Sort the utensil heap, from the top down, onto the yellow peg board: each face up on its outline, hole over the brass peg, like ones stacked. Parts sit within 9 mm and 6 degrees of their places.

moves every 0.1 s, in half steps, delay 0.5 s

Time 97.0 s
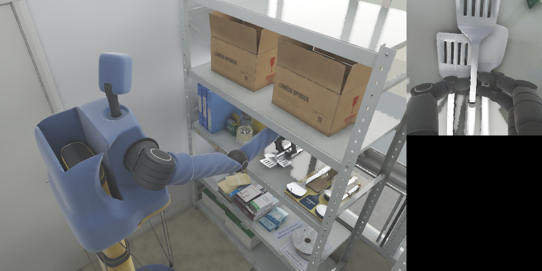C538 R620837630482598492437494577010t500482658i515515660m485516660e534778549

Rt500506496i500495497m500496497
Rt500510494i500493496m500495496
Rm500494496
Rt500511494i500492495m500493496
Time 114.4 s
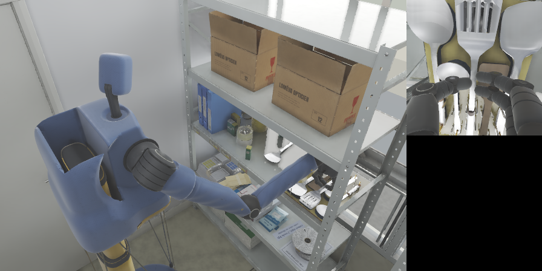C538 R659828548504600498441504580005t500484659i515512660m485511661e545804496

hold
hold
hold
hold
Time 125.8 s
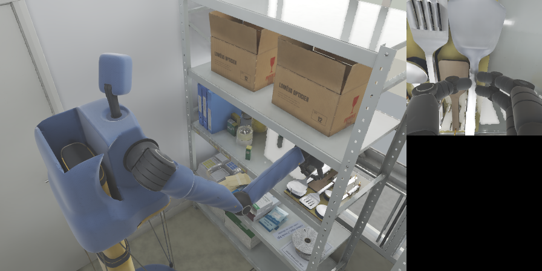C538 R644827567501599511440492580006t500484659i515513660m485513661e536809506

R496512500494500508500
R498504500496500504500
hold
hold
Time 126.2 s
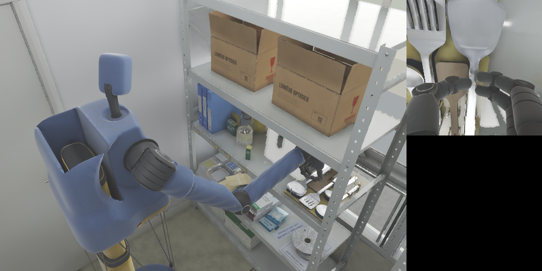C538 R644829567499599510441491580006t500484659i515513660m485513661e536809506

hold
R496498500t500507497i500493496m500493496
Rt500502499i500498499m500498499
Rt500499500i500501500m500501500
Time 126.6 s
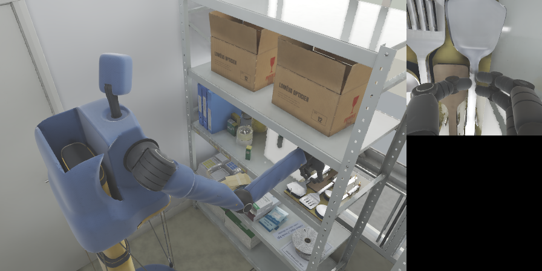C538 R644832567494600506441492580006t500484659i515513660m485513661e538807507

Rt500498500i500502500m500502500
Rt500496500i500504500m500504500
Rt500495500i500505500m500505500
Rt500493500i500509500m500509500
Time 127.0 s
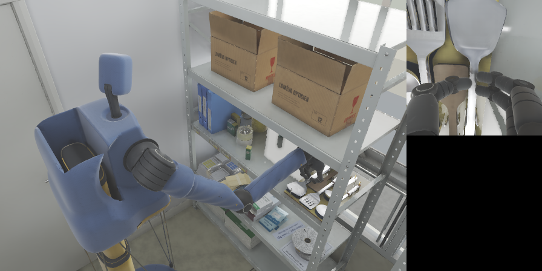C538 R644832567495600506441492580006t500484659i515513660m485513661e537807507

hold
hold
Rm500502499
hold
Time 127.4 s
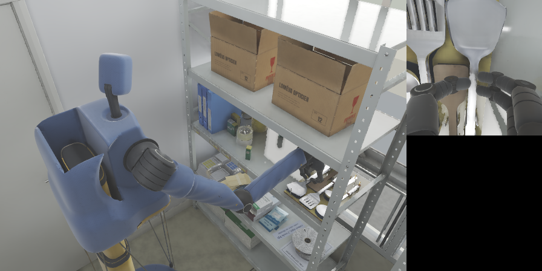C538 R644832567495600506441492580013t500480659i515516660m485516661e537807507

hold
hold
hold
R494482502502500496500t500493499i500508499m500508500
R486470506504500492500t500487503i500516506m500516507
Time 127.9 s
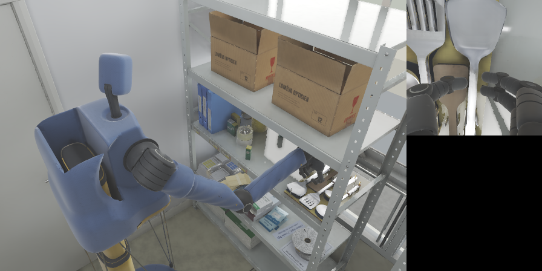C538 R644832567495600506441492580026t500475659i515523661m485523660e537807507

R464470520506500488500t500484512i500516514m500516514
R440476536506500486500t500484516
R420480550504500482500i500505508m500505508e456540488
R412480556504502478500i500505504m500505504
R410486556504500480500m500504503
R420490550504500486500t500501500
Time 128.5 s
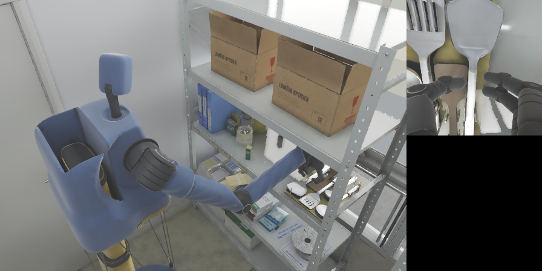C538 R642829568499600509441492580045t500466661i515534664m485534664e534810506

R438494540504500492500
R456498526t500500499
R476498514502500500500
hold
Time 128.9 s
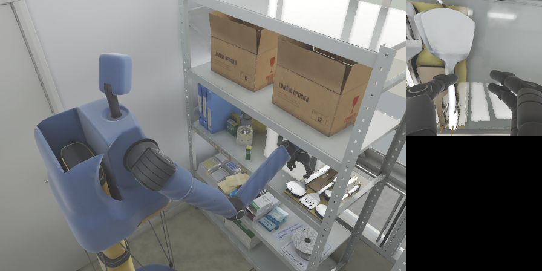C538 R627825577512599512440497580068t500453675i515543675m485543675e526818502

hold
hold
hold
hold
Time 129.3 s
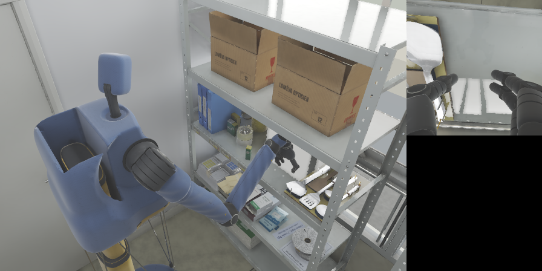C538 R614824586519597514440500580069t500454675i515545676m485546677e520823500

hold
hold
hold
hold
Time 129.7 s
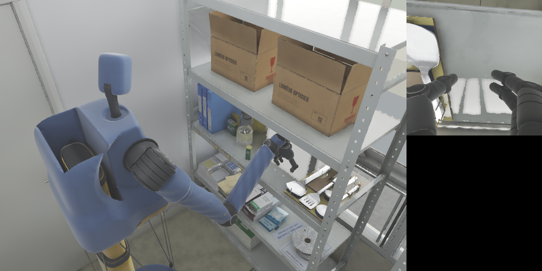C538 R613824586519597515440500580070t500453675i515545676m485545677e519824500

hold
hold
hold
hold
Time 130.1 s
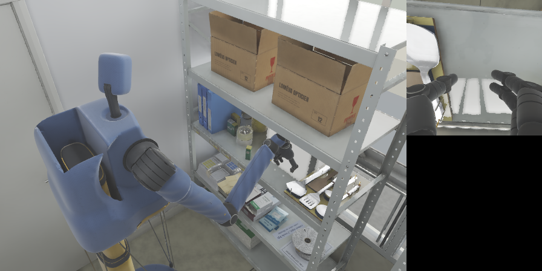C538 R613824586519597515440500580070t500453675i515545676m485545677e519824500

hold
hold
hold
hold
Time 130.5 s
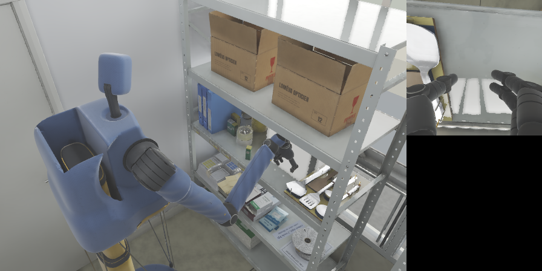C538 R613824586519597515440500580070t500453675i515545676m485545677e519824500

done
